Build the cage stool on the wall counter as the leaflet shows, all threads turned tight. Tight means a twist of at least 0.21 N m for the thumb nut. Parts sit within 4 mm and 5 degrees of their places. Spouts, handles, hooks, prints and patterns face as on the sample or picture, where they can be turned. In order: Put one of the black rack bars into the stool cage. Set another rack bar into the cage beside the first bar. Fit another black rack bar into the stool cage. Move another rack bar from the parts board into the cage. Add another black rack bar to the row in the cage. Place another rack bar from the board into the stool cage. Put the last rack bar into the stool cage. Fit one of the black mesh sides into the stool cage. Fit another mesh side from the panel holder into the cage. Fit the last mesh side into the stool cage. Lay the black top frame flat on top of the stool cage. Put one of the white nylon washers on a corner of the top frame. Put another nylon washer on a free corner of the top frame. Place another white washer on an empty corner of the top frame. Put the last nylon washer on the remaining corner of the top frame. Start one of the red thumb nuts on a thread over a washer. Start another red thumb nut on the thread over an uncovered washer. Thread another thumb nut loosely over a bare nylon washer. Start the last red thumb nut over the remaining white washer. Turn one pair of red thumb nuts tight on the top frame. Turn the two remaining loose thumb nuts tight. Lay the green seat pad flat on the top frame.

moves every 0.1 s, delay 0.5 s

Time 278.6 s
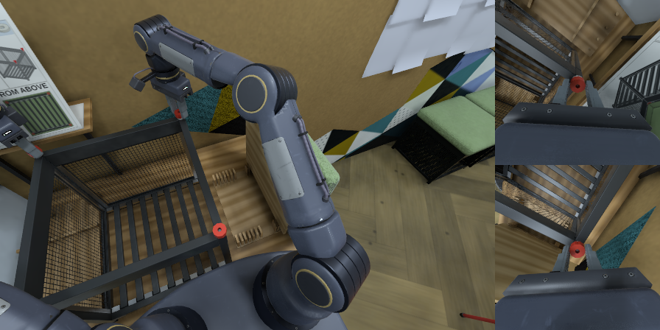C554 R449621387500600500417500556029e509563336 L357620350498600505420496559030e381571273

R502499498500556500500 L502499499499554503500
R502499499500556500500 L502499499499555503500
R502499499500557500500 L502499499499555503500
R502499499500557500500 L502499499499555503500e497507502
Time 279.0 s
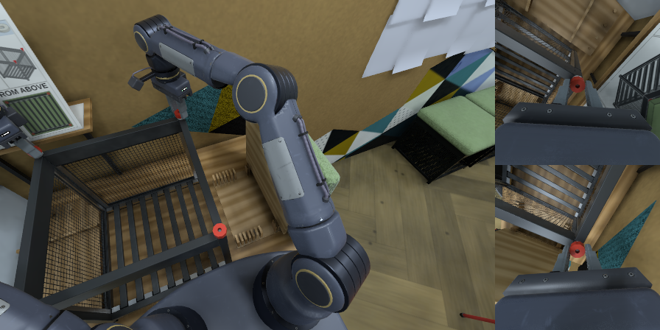C554 R449621387500600500426500567029e509562335 L357620350498600505427495569029e381571272

R502499499500556500500 L502499499499554502500
R502499499500557500500 L502499499499555503500
R502499500500556500500 L502499499499554503500e498506503
R502499500500556500500 L502499499498554503500
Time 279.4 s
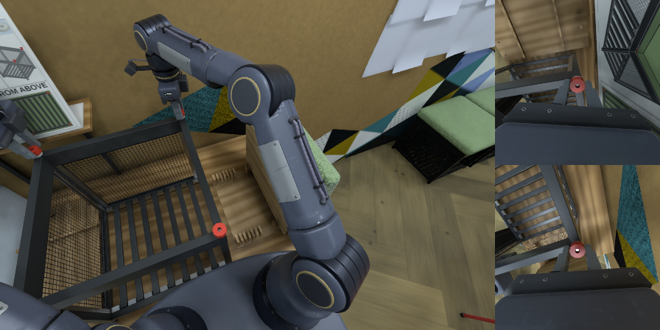C554 R449620387500600500498500600029e508561333 L357620350498600505498495600029e380573273

R502499500501557500500 L502499499498555503500
R503499500501557500500 L502499499499554504500e498506503
R503499500500556500500 L502499499499554504500
R503499500500557500500 L503499499499555504500
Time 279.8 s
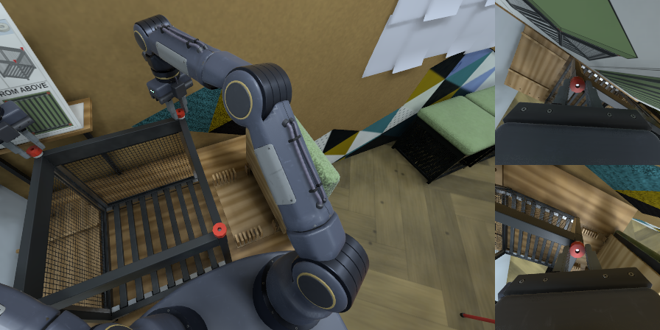C554 R449620387500600500572500569029e505560331 L357620350498600506570497572029e379575272

R503499500500556500500 L503499499499554503500
R504499500500557500500 L503498499499554503500e499505502
R504499500501556500500 L503498499500554503500
R504499500500556499500 L503498499500554503500
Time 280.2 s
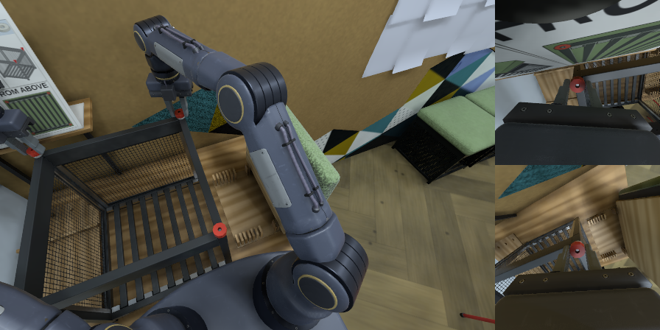C554 R449620387500600500600500493029e503559329 L357620350499600505600501500029e378577273

R504499500500557499500 L503498499500554503500e498506502
R504498500500557499500 L503498499500555503500
R505498499500556499500 L503498499500554503500
R505498499500543499500 L503498499500542502500
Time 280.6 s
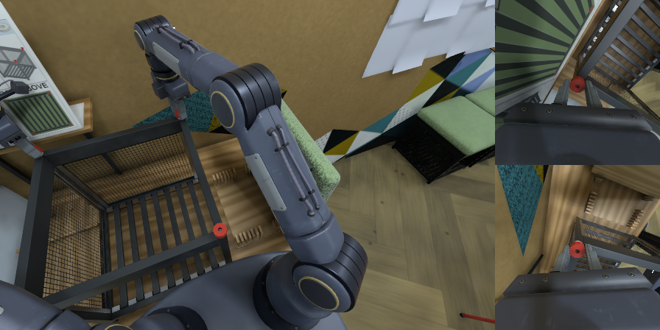C554 R449621387499600500562500421029e501558326 L357620350499600504570504428029e378578273

R505498499500522499500 L503498499500521501500
hold
hold
R502499499500500500500
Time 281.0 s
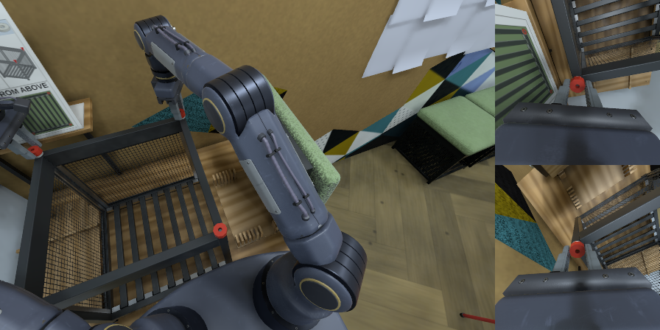C554 R449621387500600500483500401029e498558324 L357620350498600505496505400029e377580273

hold
hold
hold
R503499499500499500510 L503498499499500500510
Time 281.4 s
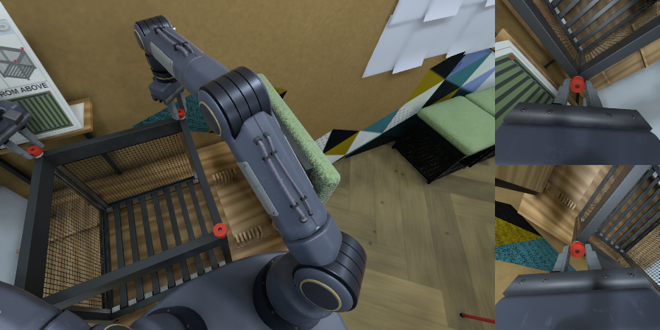C554 R449621387500600500455500411029e497558323 L357620350498600505468505405029e377580273

R503499499500500500506 L503498499500500500506
R503499499500500500500
R502499499
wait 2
R501500499500498500500 L501499499500498500500
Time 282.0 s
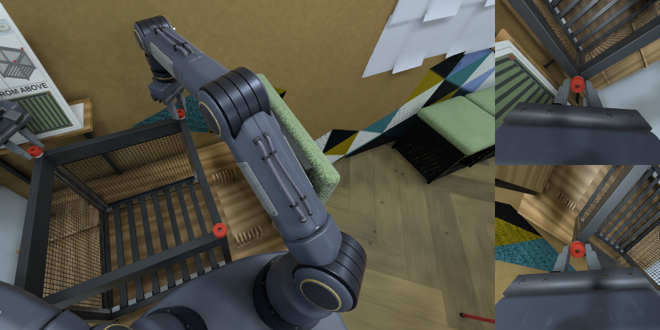C554 R449621387499600500455500411029e497559324 L357620350498600505468504405029e377580273

R502499499500482500500 L502499499500482499500
R504499499500461500500 L502499499500461498500
R504499499500449500500 L502499499501449498500e501499502
R503499499500445500500 L501499499501445498500
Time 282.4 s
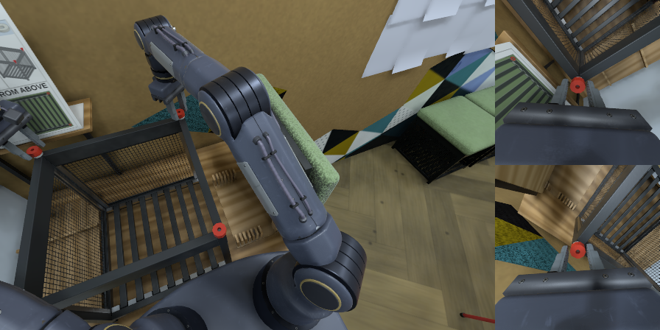C554 R449620387500600500455500411035e496559324 L357620350498600505468505405035e376580273

R501499499500446500500 L501499499501446497500
R501499499500446500500 L502499500501446497500
R502499499500446500500 L502499499501446498500e502499502
R502499499500445500500 L501498499501445498500
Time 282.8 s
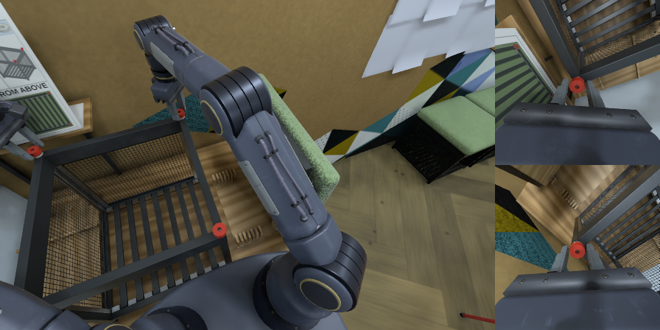C554 R449620387500600500480500402035e497559324 L357620350498600505495505400035e377579273

R502500499500445500500 L501498499501445497500
R501499499500446500500 L502499499501446497500e502498502
R501499499500446500500 L502499499501446497500
R502499499500446500500 L501499499501446498500
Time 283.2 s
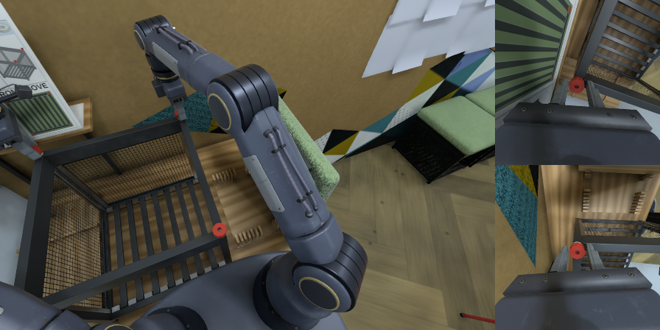C554 R449620387500600500556500417035e500559326 L357620350498600505568505427035e378577273

R502500499500446500500 L501499499501446498500e502498502
R501499499500446500500 L502499499501447497500
R501499499500446500500 L502499499501446497500
R502500499500447500500 L502498500501446498500e503498502
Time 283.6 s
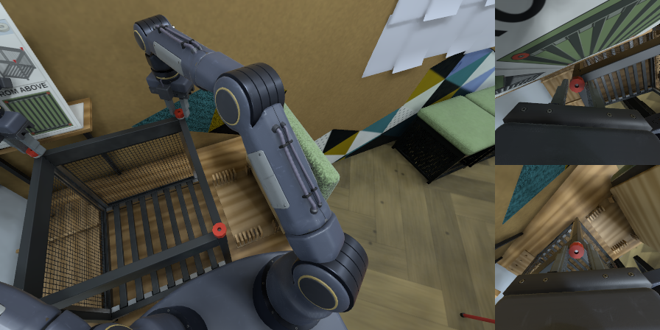C554 R449620387500600500599500484035e502559328 L357620350498600505600502498035e378576273

R502500499500446500500 L502499499501446498500
R502499500500445500500 L501499499502446497500
R501499500500446500500 L501499499502445497500
R501499499500446500500 L502499499501445497500e502498503
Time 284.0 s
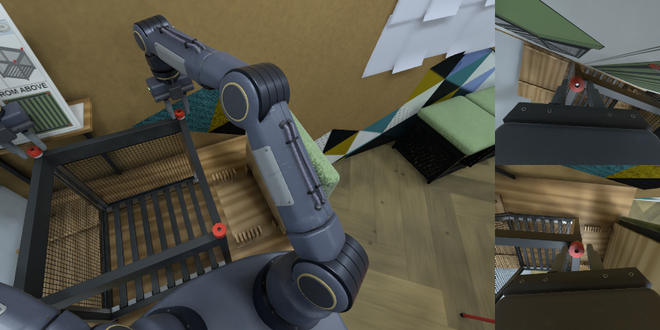C554 R449620387500600500580500560035e505559330 L357620350498600505571498571035e379574273

R502500499500446500500 L502499500501446498500
R502500499500447500500 L502499500501448498500
R501499499500464500500 L502498499501464498500
R501499499500485500500 L501499498500485499500
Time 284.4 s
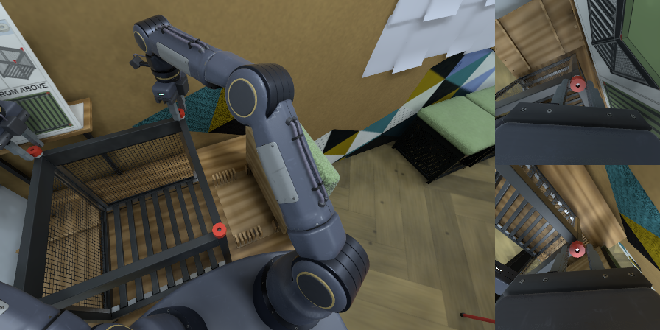C554 R450620387500600500513500599035e507560333 L357620350498600505499495600035e380572273

hold
hold
hold
R501499499500500500489 L502498500500500500489
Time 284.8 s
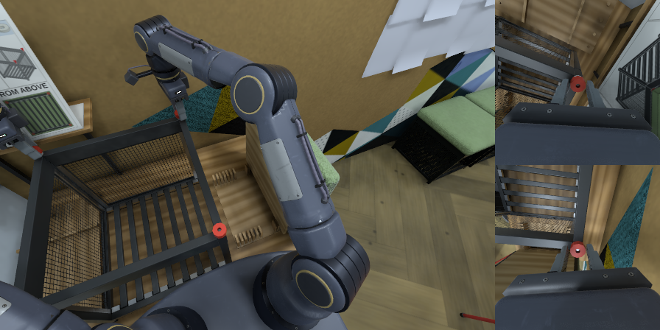C554 R449621387500600500439500579035e509562335 L357620350498600505428495569035e382570273

hold
hold
hold
hold
L502499498
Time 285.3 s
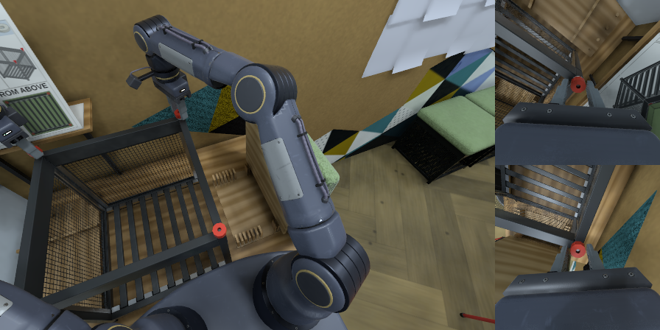C554 R449621387500600500429500570035e509562335 L357620350498600505419496559035e382570273

R502499499500509500496 L502499498500509501500
R502499499500530500500 L502499498500529501494e496507501
R502499499500548500500 L502499498499546502500
R502499499500556500500 L502499498499553503500
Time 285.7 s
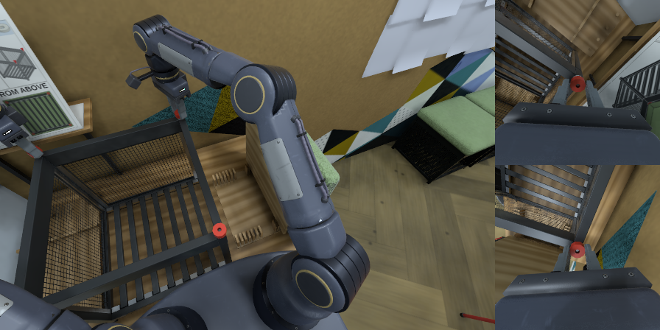C554 R449620387500600500428500570027e509562335 L357620350498600505419496559029e382570273

R502499499500557500500 L502499498499555504500e497506501
R502499499500557500500 L502499499500556503500
R502499499500555500500 L502499499499554503500
R502499499500557500500 L502499499499556503500
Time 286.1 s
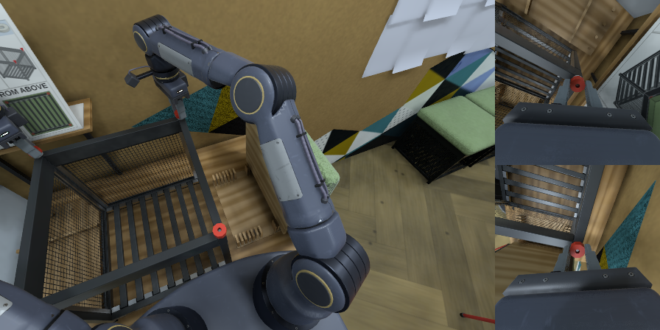C554 R449620387500600500443500582027e508562334 L357620350498600505431495573029e382570273

R502499500500557500500 L502499499499555503500e497507502
R502499500500557500500 L502499499499554503500
R502499500501557500500 L502499499499554503500
R502499500501557500500 L502499499499555503500e497507503
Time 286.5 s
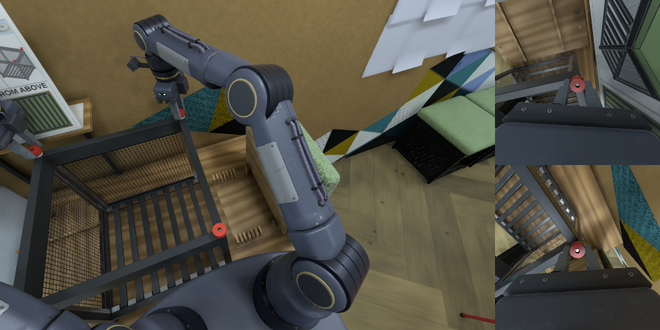C554 R449620387500600500521500598027e506560332 L357620350498600505502495600029e380572273

R502499500500557500500 L502499499498555503500
R502499500500556500500 L502499499498554503500
R503499500501556500500 L503498500499554503500
R503499500501556500500 L503498500499554503500e499506502
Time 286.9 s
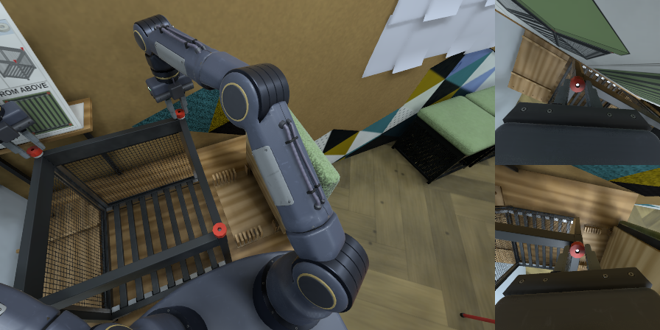C554 R449620387500600500587500550027e504560330 L357620350498600505574498568029e379574272

R503499500500557500500 L503498500499555503500
R503499500500556500500 L503498500500554503500
R503499500500555500500 L503498499500553503500e498505501
R503499499500557499500 L503498499500555503500
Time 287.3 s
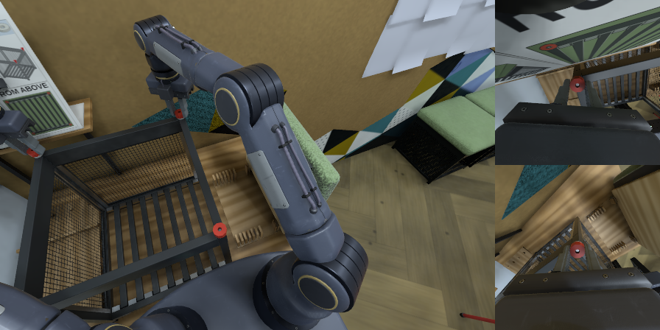C554 R449620387500600500595500469027e502559328 L357620350499600505600502494029e378576273

R503499499501556499500 L503498499499554503500
R503499499501557499500 L503498499499555503500e499506502
R503499499500548500500 L504498499500547503500
R503499499500528500500 L503498499500527501500
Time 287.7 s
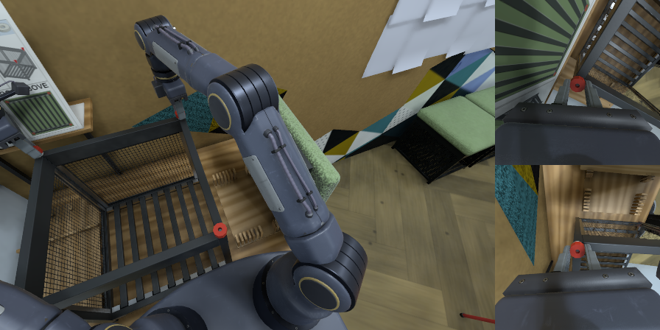C554 R449621387500600500542500409027e500558326 L357620350499600505566504425029e378577273

hold
hold
L502498499
hold
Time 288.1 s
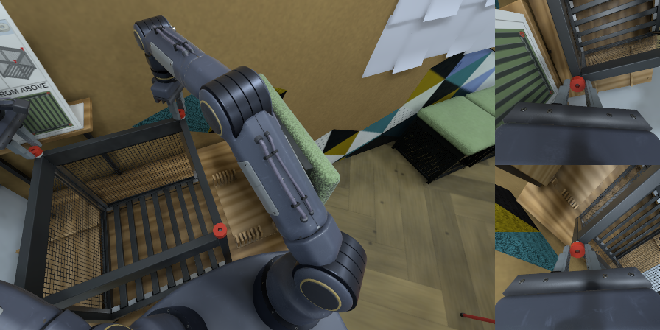C554 R449621387500600500462500408027e497558323 L357620350498600504492504400029e377579273

R503498499500499500510 L502498499500500500510
R503498499500499500508 L502498499500500500508
hold
hold
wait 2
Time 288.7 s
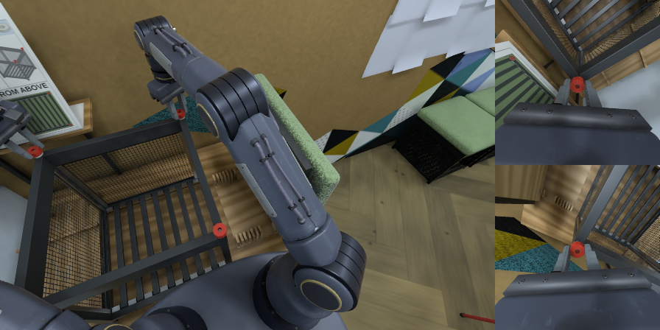C554 R449621387500600500440500420027e496559323 L357620350498600505468504405028e377580273

R501500499500492500500 L501500499500492500500
R501500499500472500500 L501500499501471499500
R502500499500454500500 L502499499501453498500
R502499499500446500500 L502499499501446497500e502498502
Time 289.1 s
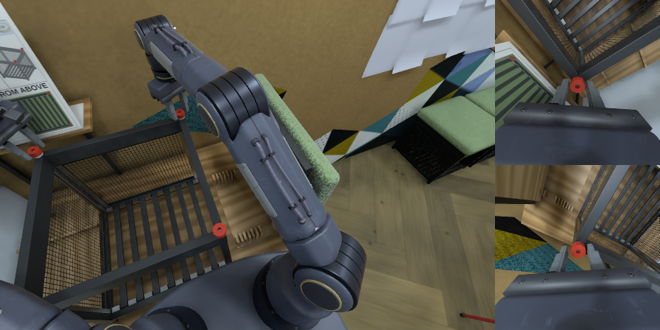C554 R449620387500600500440500420037e496558323 L357620350498600505468504405036e377580273

R502499500500446500500 L502499500501446497500
R502499500500446500500 L501499499501446498500e501500502
R502499499500446500500 L501498499501446498500
R502499499500445500500 L502499499501445497500
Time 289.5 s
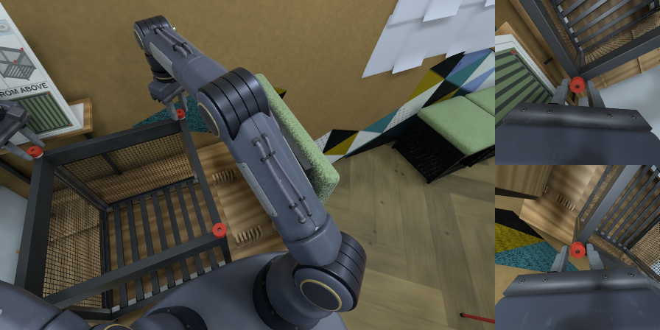C554 R449620387500600500455500411035e496559323 L357620350498600505486505401036e377579273

R501500499500446500500 L502498499501447497500e502498502
R501500499500446500500 L501499499501447498500
R502499499500446500500 L501499499501446498500
R502499499500446500500 L502499499501446497500e502499502
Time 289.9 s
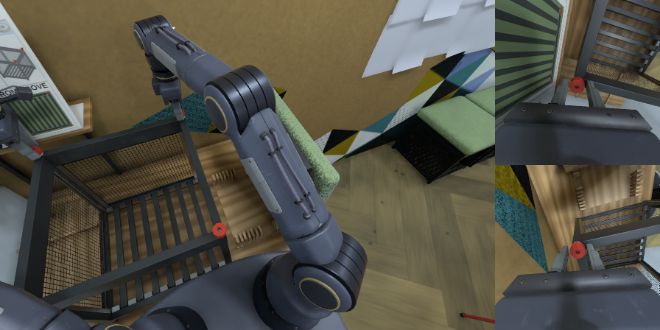C554 R449620387500600500532500405035e499559326 L357620350498600505560505421036e377578273

R502499499500446500500 L502499499501446497500
R502500499500446500500 L501499499501446497500
R501499499500446500500 L502498500501445497500
R501499499500446500500 L502498499501446498500e502499502
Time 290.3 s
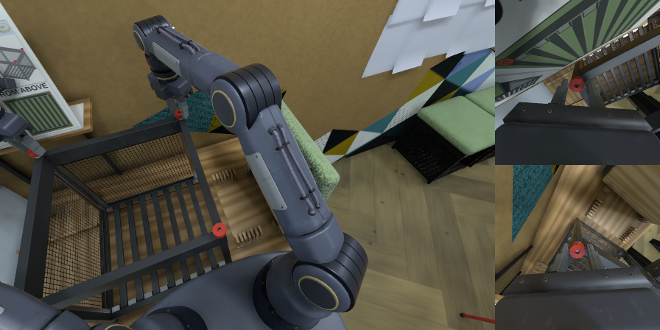C554 R449621387500600500591500458035e501559328 L357620350498600505599503488036e378576273

R502500499500446500500 L501499499501446498500
R502500499500447500500 L501500499501447497500
R501499499500446500500 L502499499501446497500
R501499500500446500500 L502499499501446498500e502498502
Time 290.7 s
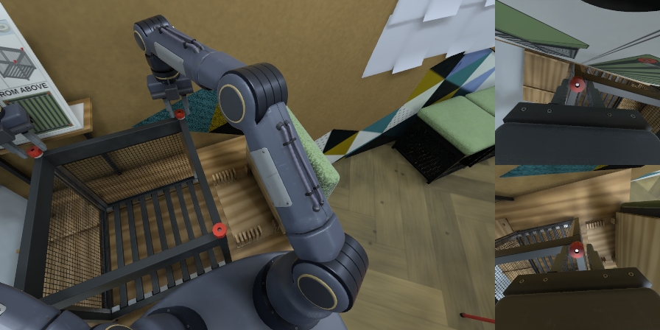C554 R449620387500600500593500536035e504559330 L357620350498600505578498563036e379574273

R501499499500445500500 L502498499501445498500
R502499499500446500500 L501499499501446497500
R502500499500454500500 L501499500501454498500
R502500499500474500500 L501499500501474499500
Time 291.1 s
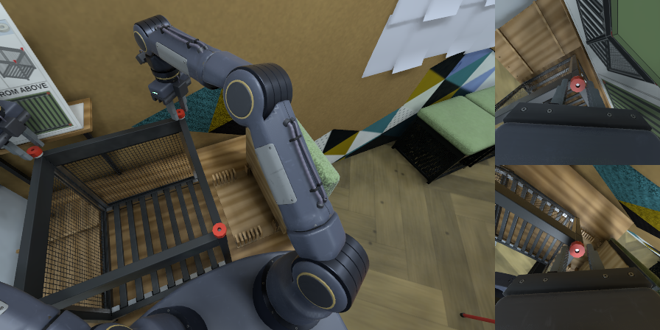C554 R449620387500600500540500592035e506560332 L357620350498600505509496599036e380573273

R502499499500492500500 L502499499501492500500
hold
R501499499
hold
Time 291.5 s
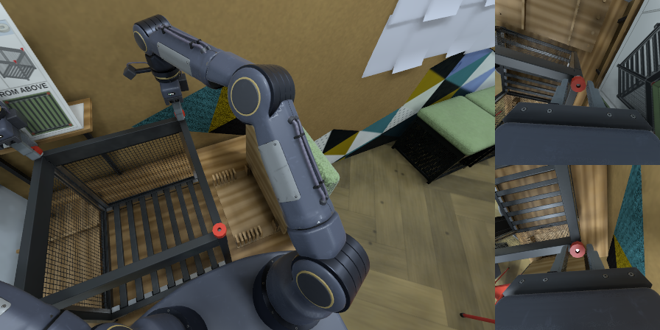C554 R449620387500600500462500593035e508561334 L357620350499600505435496576036e381571273

hold
R501499500
hold
R501500499
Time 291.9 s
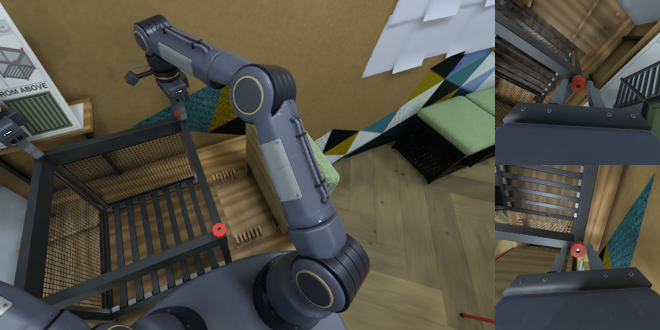C554 R449620387500600500442500581035e508562334 L357620350498600505419495559036e382570273

hold
hold
R502499499500500500489 L501499499500500500489
hold
hold
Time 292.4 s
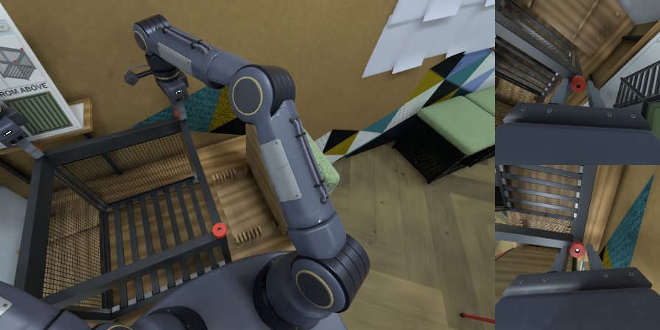C554 R449620387500600500442500581035e508562335 L357620350498600505419495559036e382570273

R501499500
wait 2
R501499499500502500494 L503499499500502500494
R501499499500518500500 L503499499499518501500e498506503
R501499499501539500500 L503499499499539502500
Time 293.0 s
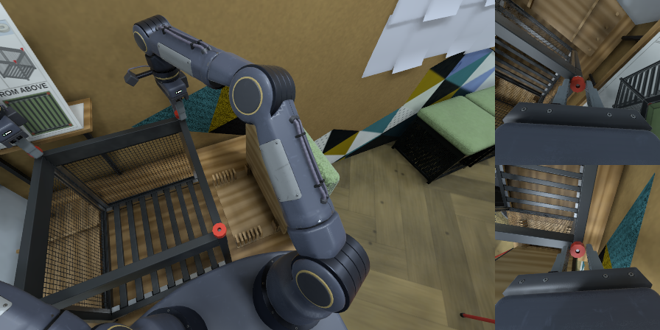C554 R449621387500600500442500581029e508562334 L357620350498600505419495559030e382570273

R501499499501552500500 L503499499499552502500
R501499499500555501500 L503499499499555503500
R501499500501555501500 L503498499499555503500e497507502
R501499500501555500500 L503498499499556503500
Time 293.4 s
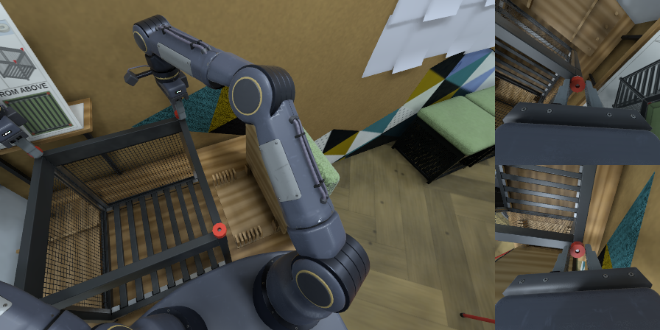C554 R449621387500600500445500583029e508562334 L357620350498600505421495562029e382570273

R501499500500555500500 L503498499499555502500
R501499500501555500500 L503498499499556503500e497507503
R501499500501554500500 L503498499498555503500
R501499500501555500500 L503498499498556503500
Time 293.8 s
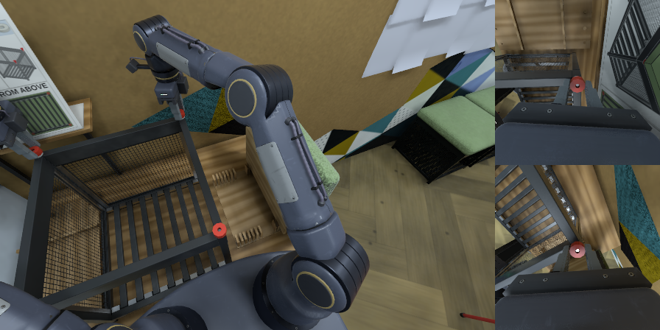C554 R449621387500600500515500599029e506561333 L357620350498600505483495598029e381571273

R501499500501555500500 L503499499499556503500
R502499500501555500500 L503499499499556503500e497507502
R502499500501554500500 L503499499498554503500
R502499500501554500500 L503499499498554503500
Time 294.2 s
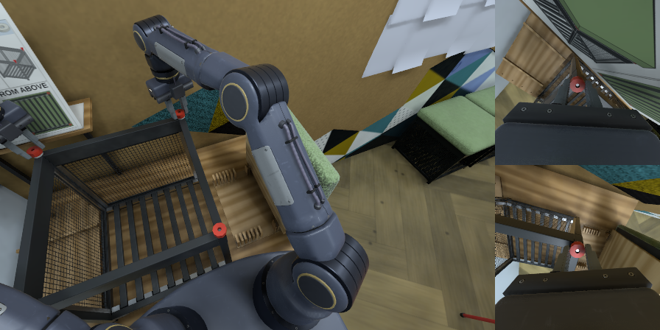C554 R449620387500600500581500559029e504560331 L357620350498600506558497581029e379573272

R502499500501555500500 L503499499499555503500
R502499500501554500500 L503498499499555503500e498506502
R502499500500555500500 L503498499499556503500
R502498500500554500500 L503498499500555503500
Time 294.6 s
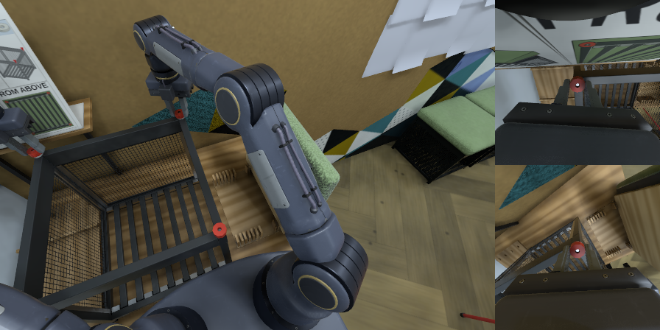C554 R449621387500600500598500482029e502559329 L357620350498600505599501514029e379575272

R502498500501554500500 L503498499500555503500e498505501
R502498500501554500500 L503498499500555503500
R502498500501555500500 L503498499499556503500
R502498500501554500500 L503498499499554503500e499505503
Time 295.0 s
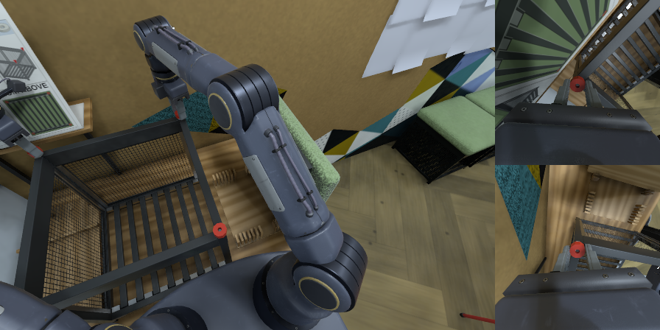C554 R449621387500600500555500417029e500559326 L357620350498600504579504439029e378577273

R502498499501537500500 L503498499499538502500
R502498499500516500500 L503498499500517500500
L503498499500504500500
hold
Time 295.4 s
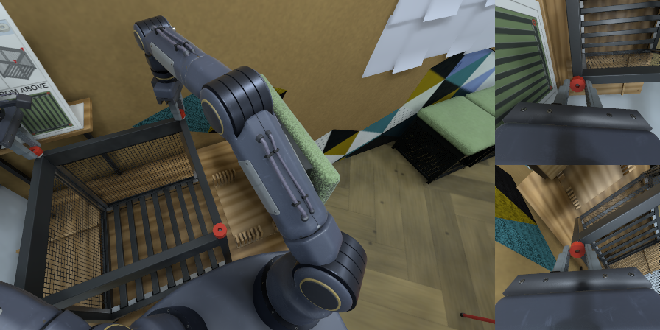C554 R449621387500600500480500402029e497559324 L357620350498600505512505401029e377579273

hold
hold
hold
R503497499
